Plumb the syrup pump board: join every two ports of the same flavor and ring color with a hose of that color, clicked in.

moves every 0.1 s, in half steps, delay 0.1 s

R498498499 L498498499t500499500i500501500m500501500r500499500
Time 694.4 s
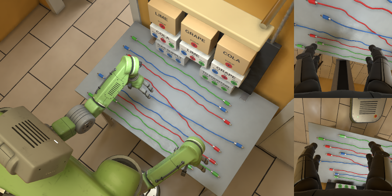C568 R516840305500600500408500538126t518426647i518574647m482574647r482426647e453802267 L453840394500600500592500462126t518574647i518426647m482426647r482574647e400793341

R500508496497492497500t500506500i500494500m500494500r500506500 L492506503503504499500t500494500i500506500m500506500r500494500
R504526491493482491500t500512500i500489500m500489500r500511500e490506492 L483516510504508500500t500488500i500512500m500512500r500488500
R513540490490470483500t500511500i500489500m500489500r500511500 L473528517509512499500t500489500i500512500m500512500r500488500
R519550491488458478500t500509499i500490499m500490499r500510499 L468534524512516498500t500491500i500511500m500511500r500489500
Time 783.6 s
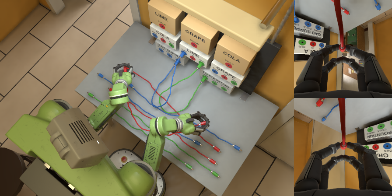C568 R536834352578556528466501594011t518489646i518515646m482505643r482496643e465839273 L446823416502556583400499503010t518511644i518485646m482496642r482504642e390834336

R528490583503466499500t500536475i500448457m500460465r500540465 L616454498501534498500
R528492583502466501500t500539471i500445451m500457459r500543459 L617456501501534498500
R529494581502468501500m500457460 L614458502501534498500
R530498578500468500500r500543460 L614458502501534498500
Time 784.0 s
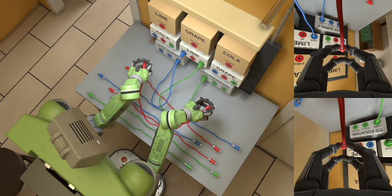C568 R542832370569556546445500583010t518489645i518515646m482505642r482496642e470838283 L471814416521556580403499526010t518511644i518485646m482496642r482504642e405830343

R531500576500468500500t500538472 L616456503501534498500
R531502567502468501500 L613458504501534498500
R530504558502470501500 L610462507499532497500
R529504551502474501500 L601468512499528497500
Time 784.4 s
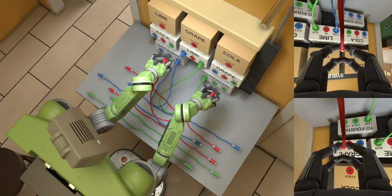C568 R548832385557556560428500569010t518489645i518515646m482505642r482496642e476836292 L496805417539556573412499548010t518511644i518485646m482496642r482504642e419822349

R525506543502480501500 L590474518501524498500
R522506535500486500500 L575484523501518498500
R518508529500492500500 L558490526501512498500
R514504523t500536474i500447454m500459463r500541463 L541496526501508498500
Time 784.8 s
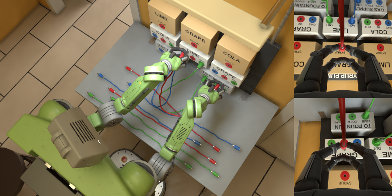C568 R553833394550556566420500561010t518489645i518515646m482505642r482496642e482834298 L513801421548556567419499559010t518511644i518485646m482496642r482504642e429815354

R509504515t500532480i500451463m500464472r500536471 L527500524
R505500509t500527485i500457472m500470480r500530479 L515502517
Rt500521489i500464479m500477486r500523486e521542528 Le529530519
Rt500519491i500467483m500480489r500520489 L497500501i500556447
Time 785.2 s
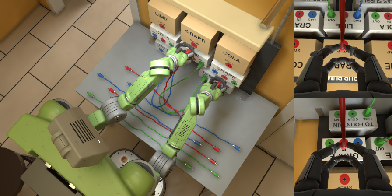C568 R555834397550556566420500560011t518489646i518515646m482505643r482495643e483834300 L517801425550556566420500560010t518511644i518485646m482496642r482504642e433816357

R498500499500498500500 L497500501
hold
Rt500519491i500469484m500481489r500520489
hold
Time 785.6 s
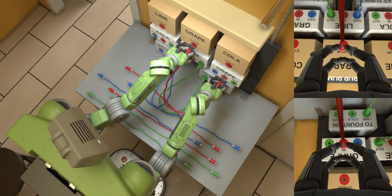C568 R555834397549556567420500560011t518488646i518515646m482505643r482495643e483834299 L517801425550556566420500560010t518511644i518485646m482496642r482504642e434818358

Rt500519491i500471485m500482490r500518490
R498498499t500518491m500483490
Rt500518492i501472486m500483491r500517490
hold
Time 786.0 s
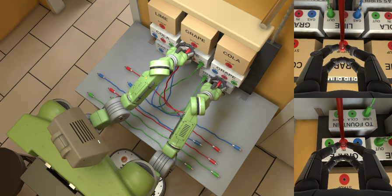C568 R555834397549556567420500560011t518488646i518515646m482505643r482495643e483834299 L517802425550556566420500560010t518511644i518485646m482496642r482504642e434818358

R496498500 L494500498
hold
Rt500518492i501473487m500484491r500516491
Lt501462472
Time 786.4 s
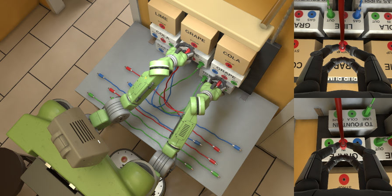C568 R555834397549556566420500560012t518487647i518515646m482505643r482495643e483834300 L517802425550556566420500560010t518511644i518485646m482496642r482504642e434818358

L498498499
Rt500517492i501474487m500485492 L497500501
R501506503i501474487r500515492 L500508504497500501500
R505516509497502501500 L502516510
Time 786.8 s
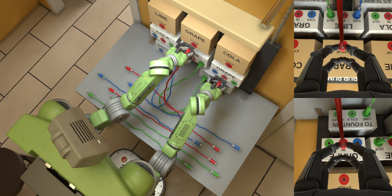C568 R555835397549556567420500560012t518487647i518515646m482505643r482495643e483834300 L517802426550556566420500560010t519511644i518485646m482496642r482504642e434818358

R508520512 L505518513497502501500
R509516515499500502500 L506516516497502503500
R508512512499500502500 L507512514497502503500
R508506512497500501500 L505508513
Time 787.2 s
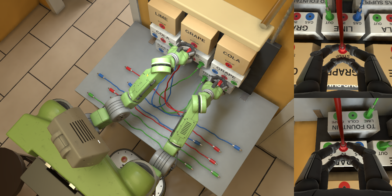C568 R558839400549558565420500560012t518487647i518515646m482505643r482495643e485834302 L519806429549559564421500561010t519511644i518485646m482496642r482504642e435818360

R505502509 L504502510
R505498509 L505498509498500499500
R505498509 L505498509
R507496509 L505498509500500500500
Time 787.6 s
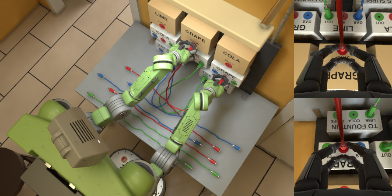C568 R559839402549558565420500560012t518487647i518515646m482505643r482495643e487833304 L521807431549559563421500561010t519511644i518485646m482496642r482504642e436816362

R506498511 L506498511
R506498511t500519491i501472486m500482490r500518490 L506500511
R506498511t500523488i501467482m500478486r500523486 L504500510
R505500509t500526486i501463478m500473483r500527482
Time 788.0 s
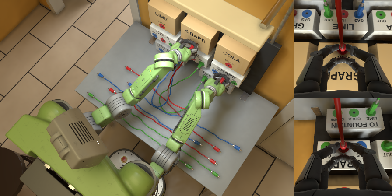C568 R560839403549559564420500560011t519488647i518515646m482505643r482495643e488832306 L522806432549559563421500561010t519511644i518485646m482496642r482504642e437815363

Rt500529483i501459473m500469478r500531478
Rt500532480i501455468m500466474r500535474
R504500506503500499500t499535476i501452463m500462469r500538469
R503500508507500494500t499536476i501451462r500538468 L503504508507500494500
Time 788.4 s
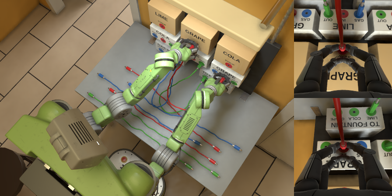C568 R560839404549558565420500560010t519488646i518515646m482505643r482496643e488833306 L522807433549560563421500561010t519511644i518485646m482496642r482504642e437815363

R503498508513500490500t500536475i501450460m500461467r500539467 L503502508513500490500t499462472i500556446
R503498508519500486500t500537474i501449458m500460465r500540465 L501502507520500484500
R502496505524500484500i501448457r500541464 L500500506523500481500
R499496502525500482500t499537473i501447456m500459463r500541463 L498500504522500483500
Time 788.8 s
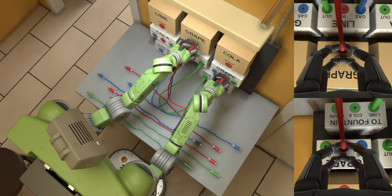C568 R560839404553546571420500560010t519489646i518515646m482505642r482496643e485838302 L522807433555547569421500562010t519511644i518485646m482496642r482504642e433823360

R499494502522500483500t499538472i501447454m500458462r500542461 L498498504520498484500
R499494502520500482500i501447454r500542462 L498498504520498484500
R499494502520500484500t500538472r500542461 L498496504520500484500
R502492505515502489500i501446453m500458461 L500496506
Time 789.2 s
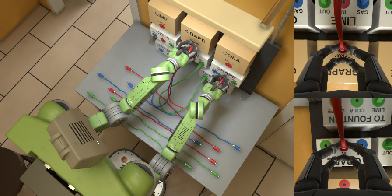C568 R560839403557531576420500560010t518489645i518515646m482505642r482496642e481844297 L521807432558533575421500562010t519511644i518485646m482496642r482504642e429831357

R503492508 L502496510
hold
R505492509i501446452m500457460r500543460
Rt499539471i501446451r500543459
hold
R505492509503500499500
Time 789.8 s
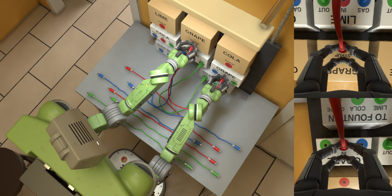C568 R560840403558529576420500561010t519489645i518515645m482505642r482496642e481845296 L521807432559531575421500562010t519511644i518485646m482496642r482504642e429832356

R503490508497500503500 L502494510497500501500
R503490508491502507500 L502492512494502504500
R509490515494500504500 L506496518495504502500
R515492521500498500500 L511498526
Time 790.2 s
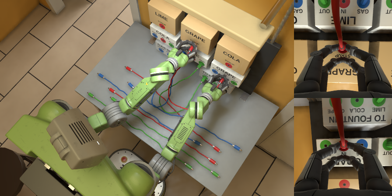C568 R560840404557536574421500561010t519489645i518515645m482505642r482496642e482842298 L522807432559536572422500563010t519510644i518485645m482496642r482504642e430829358

R519492527503498499500t500540470i500446453m500457459 L515498532501502498500t499461470i500556449
R524494532503498499500 L520500536503502497500
R523496529t499540469i500445451m500456458r500544457 L520500534
L515506526
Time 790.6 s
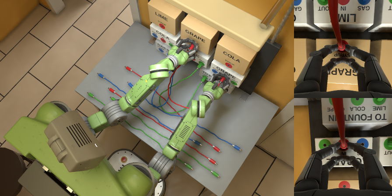C568 R561839405555536575420500559010t520490645i518515645m482504642r482496642e484841301 L522806434560535572423500564010t519510643i518484645m482496642r482504642e431829359

R512498518t499541468i500444450m500456458r500544457 L511506520
R507498514505502498500i500444449m500456457 L507504514500498500500
R505498513 L506504511
hold
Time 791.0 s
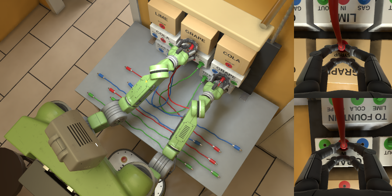C568 R561839405556536575420500560010t519489645i518515645m482504642r482496642e483842300 L522806434560535572423500564010t519510643i518484645m482496642r482504642e430829359

hold
R500498504503502499500 L502502505500496500500
R494498498 L497502497501494498500
R493498495 L496500494
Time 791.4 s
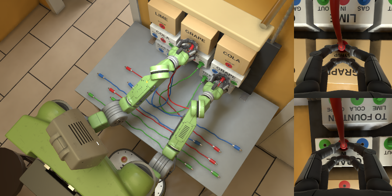C568 R561839404556536575420500560010t519489645i518515645m482504642r482496642e483842299 L522806434558535573422500562010t519510643i518484645m482496642r482504642e430829358

R492498494 L495496491500498500500
R492496494 L494496493
hold
hold
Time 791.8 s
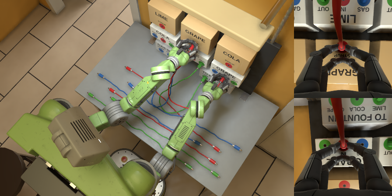C568 R561839404557535575420500561010t519489645i518515645m482504642r482496642e482842298 L522807434558535574421500562010t518510644i518484645m482496642r482504642e430829358

R494496498t500524487i500465480m500473482r500527482 L497498497t500478488i500536480m500527482r500472482
R497496501t500499500i500499500m500499500r500501500 L498498499t500499500i500501500m500501500r500499500
Ri500501500m500501500r500499500 Lt500501500i500499500m500499500r500501500
R497494497t500499500i500501500 L496496498t500501499
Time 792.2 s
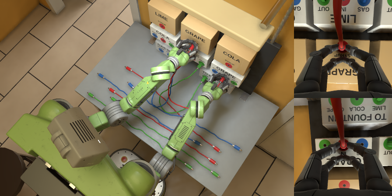C568 R561839404557535575420500561015t519486646i518517646m482507643r482494643e482842298 L522806433558535574421500562015t518512645i518482647m482493643r482506643e430829358

R487482484t500499499i500501499m500500499r500500499 L486482486t500501499i500499499m500500499r500501499
R474468468500502500500t500499499i500501499m500501499r500499499 L471466466500498500500t500501499i500499499m500499499r500501499
R460460446497514503500t500494500i500506500m500509502r500490502 L447462441497490501500t500506501i500495500m500491502r500510502
R452462428493528506500t499494501i500505501m500511503r500488503 L428474429494478504500t500506502i500497501m500488503r500512503
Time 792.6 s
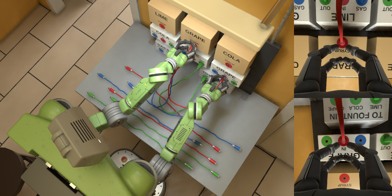C568 R556834398559536572423500564019t519484645i518519646m482509643r482491643e479842294 L517802427556536575420500560019t518515644i518480646m482491643r482509643e428829354

R464476414491542507500t499495501i500503501m500511503r500489503 L409504438489462506500t500506502m500489503r500511503
R484494409489552511500t500497501m500507502r500493502 L397536457486450507500m500493502r500507502
R504512408490556513500m500505501r500496501 L396564478484446508500t500503501m500496501r500504501
R517524407492558514500m500503501 L402578492482446506500m500497501
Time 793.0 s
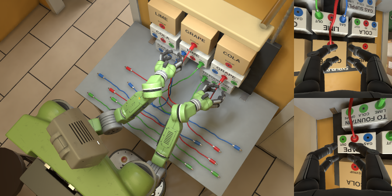C568 R553832378576545547448500586027t519479646i518522646m482520646r482480646e473840289 L496808417529545585405501532027t518521646i518478647m482480646r482520646e424831346

R528534412493558517500t500499500 L404586501483446504500
R534540414493558517500r500499500 L405588504483446504500
R539544417496558516500 L406592506482446501500
R542550420498558516500 L407592509482444501500r500501500
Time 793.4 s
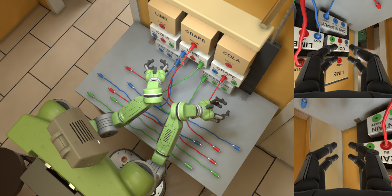C568 R559839362583554516481499598028t519478646i518522647m482522647r482479646e474839290 L478824418500554584400501500028t518522646i518478647m482478646r482521646e419835345

R545554423499558517500 L408594512483446499500
R548554427499556517500 L410594512482446497500
R546556430502554516500 L410592512483448495500
R542552435505552515500 L415586512485450494500
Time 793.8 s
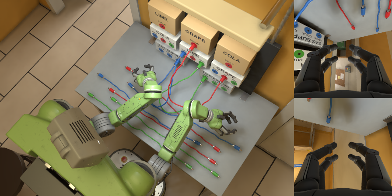C568 R570853343573565480527500596028t519478646i518522647m482522647r482478646e481837297 L456846420468565569409500458028t518522646i518478647m482478646r482522646e413838347

R536548444504546512500 L424580510487458495500
R533544451504538510500 L434570507492466494500
R526540459504526506500 L448558504493476495500
R521534465503516503500 L460550503495484496500
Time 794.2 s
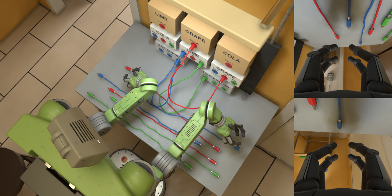C568 R577863332560571463553500585028t519478646i518522647m482522647r482478646e489835300 L442862421455571554423500436028t518522646i518478647m482478646r482522646e407840348

R512528477501508503500 L473536502
R506522485 L482524501500498500500
L492512499
R501502498 L496506498
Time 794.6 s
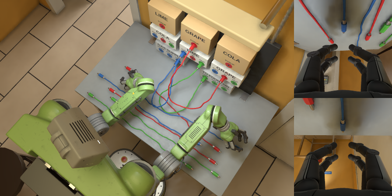C568 R579868329557572461556501583028t519478646i518522647m482522647r482478646e490837299 L438868422454572552425500434028t518522646i518478647m482478646r482522646e405842347

hold
hold
hold
R496516498497500492500t500501500i500499500m500499500r500501500 L500518496507500505500i500501500m500501500r500499500
R494536498493502486500t500511497i500484495m500484495r500515495 L502536494512500512500t500490497i500515495m500515495r500486495
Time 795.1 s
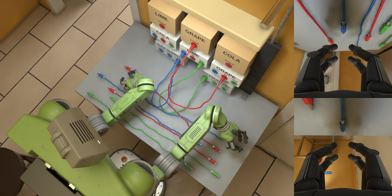C568 R580868329557572461556501583028t519478646i518522647m482522647r482478646e490837299 L438868422454572552425500434028t518522646i518478647m482478646r482522646e405842347

R492552499488502482500t500502500i500498500m500498500r500501500 L503550493515502515500t500498500i500502500m500502500r500498500
R493552501486500481500t500509497i500487496m500487496r500513496 L506552492518502514500t500491497i500513496m500512496r500488496
R494550500487500484500t500497501i500505502m500506502r500495502 L503550493517502511500t500503501i500495502m500495502r500504502
R496542500492500488500t500497501i500505502 L500542496511502509500r500504502
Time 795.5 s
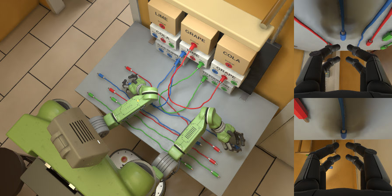C568 R579879328566560454557500582010t519486645i518512644m482512644r482488644e486843299 L439879420447560560425500434011t518515644i518488644m482488644r482513644e405848345

R496532498497500492500r500493503 L499532497t500504502
R498522499 L499522497502500501500
R498512499 L499512497
hold
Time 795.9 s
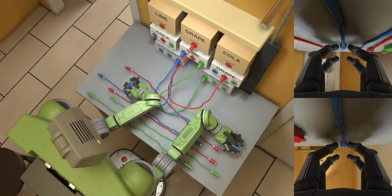C568 R579885328568556453557500582022t519481646i518519647m482519646r482482647e486845299 L439885420446556563424500434021t518519646i518482646m482482646r482518646e405849344

L498502499
Rt500502501i500497500m500498500r500503500 Lt500498500i500502500m500502500r500497500
Rt500504501i500495500m500496500r500505500 Lt500496500i500504500m500504500r500495500
Rr500505500
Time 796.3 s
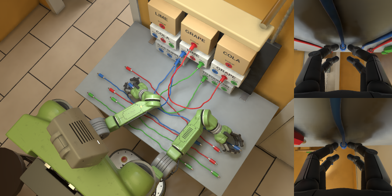C568 R579885328568555453557500582021t518482647i518518647m482518646r482482647e486845299 L439885420446556563424501434020t518518646i518482646m482482646r482518647e405849344

Rt500506500i500494500m500496501r500505500 Lt500496500i500505500m500504500r500495500
Rm500496501 Lt500496500i500505500m500504500
Rt500510495i500486494m500488495r500513494 Lt500492497i500512496m500510496r500489496
Rt500525486i500465479m500468480r500533480 Lt500476487i500535480m500533481r500467480
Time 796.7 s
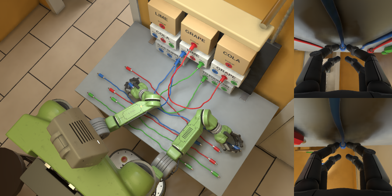C568 R579885329568556453557499582015t518485648i518516647m482514647r482487647e486845299 L439885420446556563424501435015t518515647i518484647m482486646r482513647e405849344

Rt500531481i500456469m500462472r500539472 Lt500464475i500550460m500545463r500455462
Rt500527484i500460474m500471480r500529480 Lt500468479i500547465m500537471r500463470
Rt500527485i500460475m500471481 Lt500469480i500546467m500535473r500464472
Rr500528481 Lt500470481i500545468m500534474r500465473
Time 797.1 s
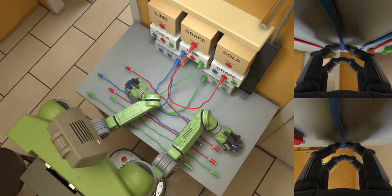C568 R579885329568556453557499582011t518488646i518514646m482506643r482497642e486845299 L439885420446556563424501434011t518511645i518485646m482495642r482504643e405849344

hold
hold
R491478490 L494482493
R481452479499502502500 L489460485
R465434459t500524487i500463478m500474484r500525484 L480440470t501472484i500544471m500532478r500467477
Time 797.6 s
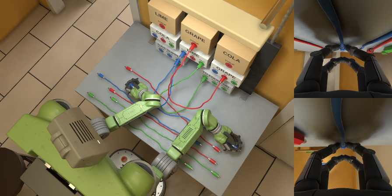C568 R578882327568556453557500582011t518488646i518514646m482506643r482497642e484844297 L439883420446556563424500435011t518511645i518485646m482495642r482504643e404848343

R447432441500506500500t500520490i500468483m500479489r500520489 L471432455500502500500t501477489i500537479m500525485r500474484
R431438426500514500500t500523488i500465480m500476486r500523486 L463432437500514500500t500480490i500533482m500522488r500477487
R424442423500524500500t500526486i500462476m500472482r500527482 L462432424499526502500t500477487i500537478m500526484r500473483e418498457
R424428438498530499500i500460475m500471481r500528481e481492479 L475422431499536502500t500474485i500539476m500528481r500471480e420494464
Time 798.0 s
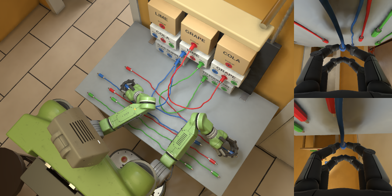C568 R566869315565556449562500578011t518487646i518514646m482506643r482496643e475843287 L433869409451556567420501440011t518512646i518485646m482495643r482505643e391847336

R433410463498528499500t500531481i500455468m500466475r500533475e493474497 L495410450499540502500t500469481i500545468m500535474r500465473e459496485
R452394502497510501500t501539472i500447453m500457461r500542461e500474511 L516406472500540500500t500460470i500554451m500544458r500455456
R466390529497488501500t501540470i500446451m500456459r500543459e504488517 L530410491500540500500t500459468i500555448m500545455r500455454e486482498
R474406552499466502500e497504512 L541426517501538503500m500545456e502476501
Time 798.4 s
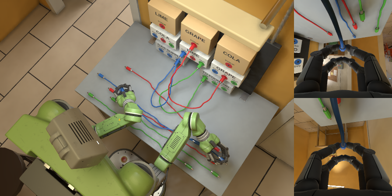C568 R554853309558556441571500570010t518488646i518514646m482506643r482497642e474839286 L433853400470556577407501463011t518512645i518485646m482495643r482504643e383847334

R476428564500450500500t499539471e498500506 L551446539502538501500t500462472i500554452m500543460r500456458e518490503
R477452566500442500500t499539471i500445450m500456459r500543459e480506485 L552478556502536501500i500555451m500544459e512502503
R479466565500440500500t500540470i500445448m500455457r500543457 L550500568500536500500t500460470i500556448m500545456r500455454
R482478568500440500500 L547518574501538498500i500556447
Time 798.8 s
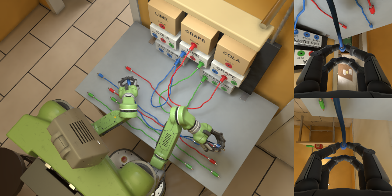C568 R549836324576556467540500592010t518488645i518514646m482506643r482497642e471840285 L445842409493556582400499492010t519511645i518485646m482495642r482504643e386844334

R483484577500442500500 L545528573501540498500
R479486591500442500500t500537474i500447454m500458463r500540463 L544532572503538499500
R477486603501440498500t499540470i500445448m500455457r500543457 L543536574503538499500
R477488612501440498500 L539540573501538498500
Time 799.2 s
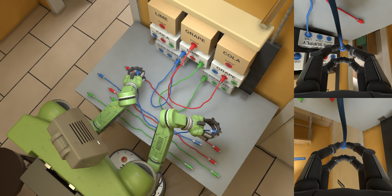C568 R545833343583556501498500600010t519488645i518514646m482506643r482497642e469841283 L455848425516556581402500519010t519511645i518485646m482495642r482504643e389847336

R479492619500440500500 L535544571501538498500
R482498620502442501500 L532548568500538500500
R485500619502442501500 L530546564500534500500
R488502618502442501500 L528538557501528498500
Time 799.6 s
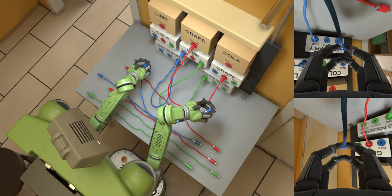C568 R541831369575556536457500590010t518488645i518514646m482506643r482497642e471841289 L464857440537556574411499545010t519511645i518485646m482495642r482504643e393849341

R492502612502444501500 L527532550499524497500
R502504600502452501500 L526526546499518497500
R510506586500462500500 L524518540500512500500
R514508571500472500500 L522512531500508500500
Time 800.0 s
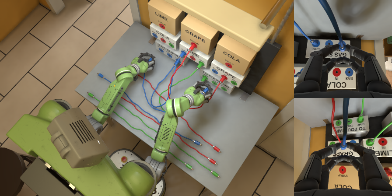C568 R539832393557556560427501569010t518488645i518514646m482506643r482497642e477839298 L470863451548556568419500558010t519511645i518485646m482495642r482504643e397849349

R518506555502482501500 L518508525
R517504537 L512504518t500462472i500554450m500543459r500456457
R515504521 L509502510t500467478i500551460m500539468r500460466
R509502510t501538473i500446451m500456460r500542460 L505502504t500472483i501545468m500533475r500466474
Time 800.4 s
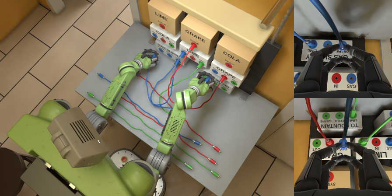C568 R543833404550556566420500560010t518488645i518514646m482506643r482497642e481838304 L474865456550556566420500560010t519511645i518485646m482495642r482504643e400849353

Rt501534478i500450459m500461468r500537468 Lt500477488i501539476m500527483r500472482
R501500498500498500500t501529483i500455468m500467476r500532476 Lt500481491i501534481m500522487r500477486
R499500497t500523488i500462476m500473483r500525483 Li501533481r500477486
Rt500520491i500466481m500478488r500520488
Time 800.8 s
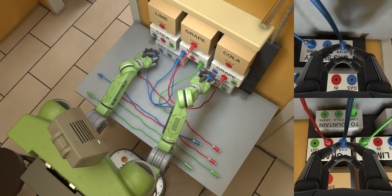C568 R544834405550556566420500560010t519488646i518514646m482506643r482497642e481838304 L474865457550556566420500560011t519512646i518485646m482495643r482504643e400849354

Rr500521488
Li501533482m500522487
Ri500468482m500479488r500520488
Rt500520490i500469483 Li501532482r500478486
